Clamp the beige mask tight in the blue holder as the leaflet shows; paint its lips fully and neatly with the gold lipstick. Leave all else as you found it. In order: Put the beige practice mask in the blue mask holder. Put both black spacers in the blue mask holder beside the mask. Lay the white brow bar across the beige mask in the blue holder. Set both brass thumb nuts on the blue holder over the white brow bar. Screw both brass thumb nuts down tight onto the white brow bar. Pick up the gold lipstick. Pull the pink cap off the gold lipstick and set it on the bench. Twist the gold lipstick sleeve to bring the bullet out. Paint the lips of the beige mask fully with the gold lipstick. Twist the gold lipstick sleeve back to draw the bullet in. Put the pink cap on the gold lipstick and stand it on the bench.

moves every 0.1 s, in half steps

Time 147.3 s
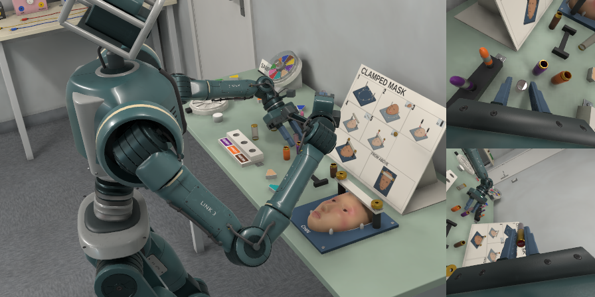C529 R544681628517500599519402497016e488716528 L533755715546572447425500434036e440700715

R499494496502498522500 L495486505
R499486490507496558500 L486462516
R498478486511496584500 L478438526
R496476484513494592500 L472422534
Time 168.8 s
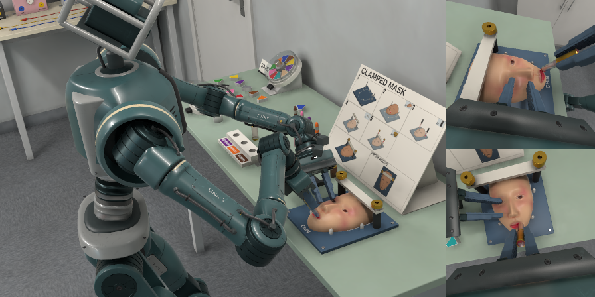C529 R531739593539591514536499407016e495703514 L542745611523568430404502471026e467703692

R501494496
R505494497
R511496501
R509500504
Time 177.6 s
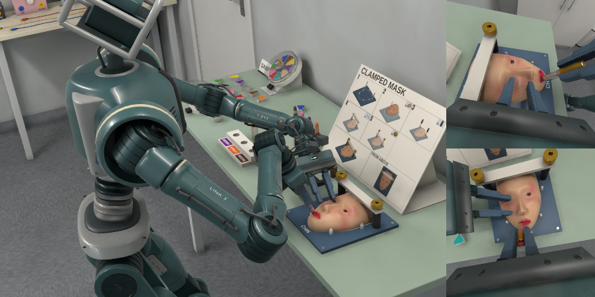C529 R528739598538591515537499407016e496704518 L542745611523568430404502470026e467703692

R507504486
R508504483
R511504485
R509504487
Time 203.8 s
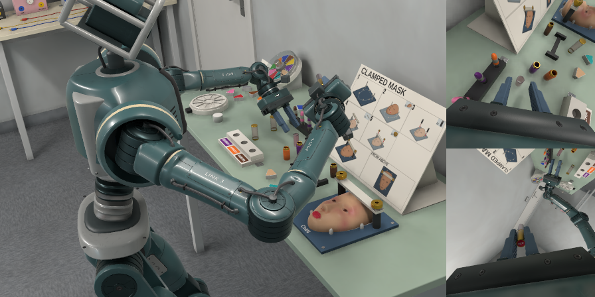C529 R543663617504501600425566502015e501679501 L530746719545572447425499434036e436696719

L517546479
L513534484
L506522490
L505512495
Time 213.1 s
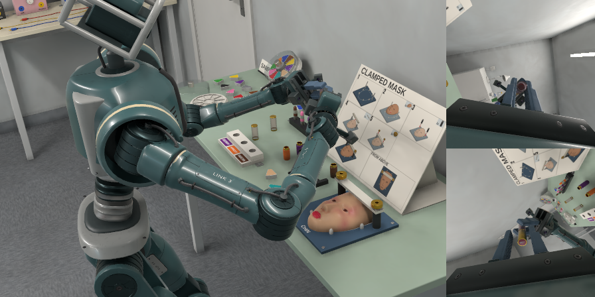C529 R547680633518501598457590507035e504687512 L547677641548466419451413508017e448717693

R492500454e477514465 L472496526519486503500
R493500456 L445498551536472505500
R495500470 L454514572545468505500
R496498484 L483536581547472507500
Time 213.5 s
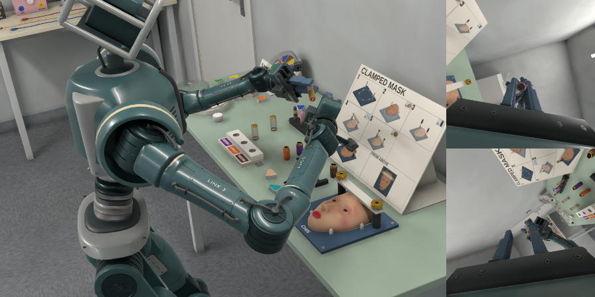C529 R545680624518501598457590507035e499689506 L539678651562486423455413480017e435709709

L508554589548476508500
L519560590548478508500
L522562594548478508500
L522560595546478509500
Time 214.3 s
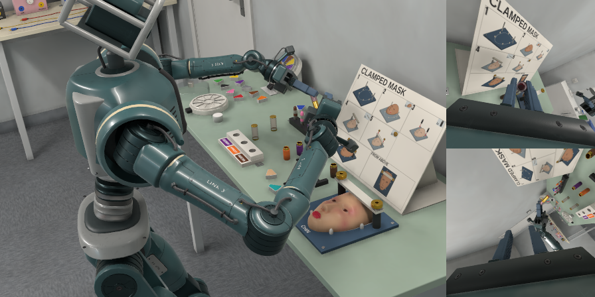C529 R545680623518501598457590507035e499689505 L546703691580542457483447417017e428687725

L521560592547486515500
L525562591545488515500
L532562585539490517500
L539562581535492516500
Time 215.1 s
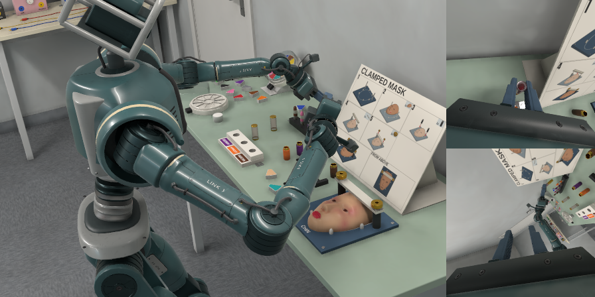C529 R545680623518501598457590507035e499689505 L563730726571571496501494400017e449689717

L526566528512498505500
L511564512
L502550501
L500534498
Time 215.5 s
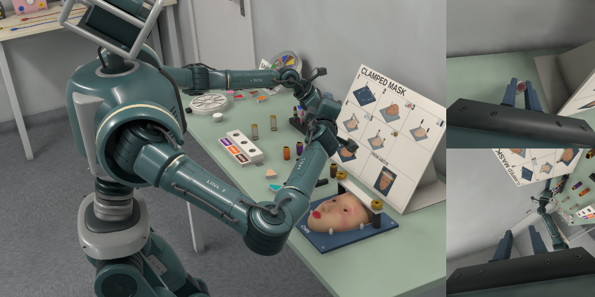C529 R545680623518501598457590507035e499689505 L566743730569573501502500400017e456693711

L500520498
L500514498
hold
R500502500
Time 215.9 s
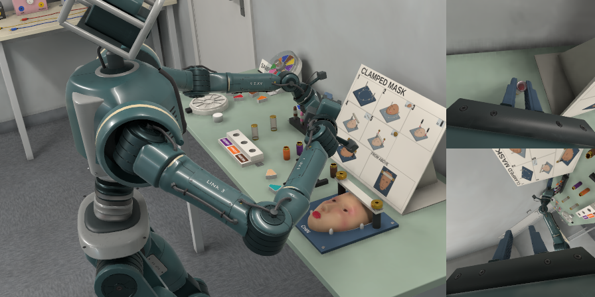C529 R545680623518501598457590507035e499689505 L566746730569572501502499400017e456694710

hold
hold
hold
L500506500500500500525
hold
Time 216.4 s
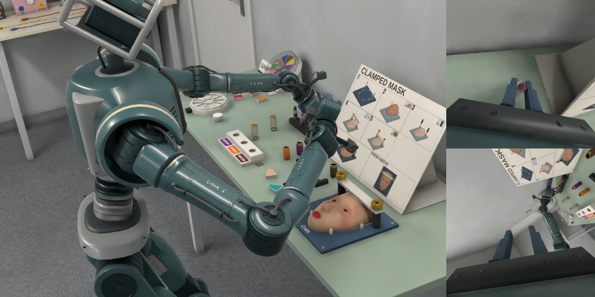C529 R545680623518501598457590507035e499689505 L566746730569572501502499400020e456694710

hold
hold
hold
hold
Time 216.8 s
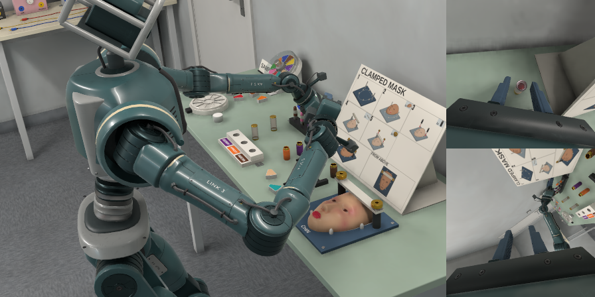C529 R545680623518501598457590507035e499689505 L566746729569572501502499400042e456694710

L492488500
L477466500
L463442499
L452424500
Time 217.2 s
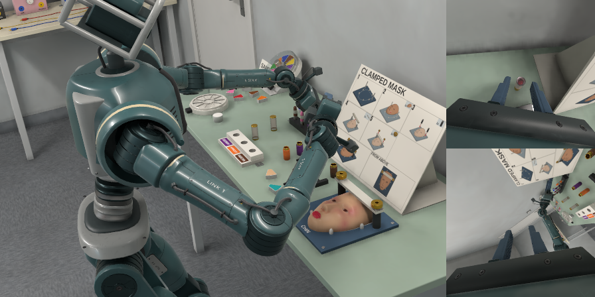C529 R545680623518501598457590507035e499689505 L563742729569572501502500400042e450692716

L458432498
L479460499
L498486499
L502496500
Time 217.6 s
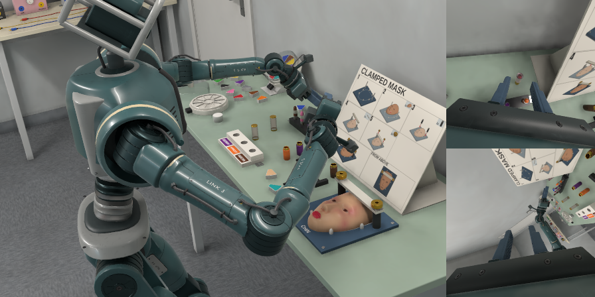C529 R545680623518501598457590507035e499689505 L556730729569572501502500400042e443688721

hold
hold
hold
hold
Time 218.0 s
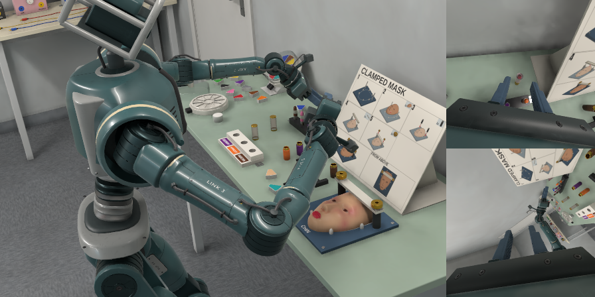C529 R545680623518501598457590507035e499689505 L556730729569572501502500400042e443688721

hold
hold
hold
hold
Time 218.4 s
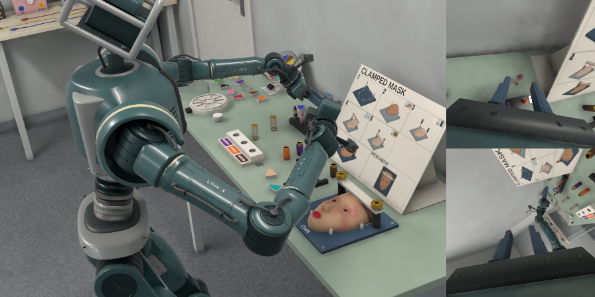C529 R545680623518501598457590507035e499689505 L556730729569572501502500400042e443688721

done
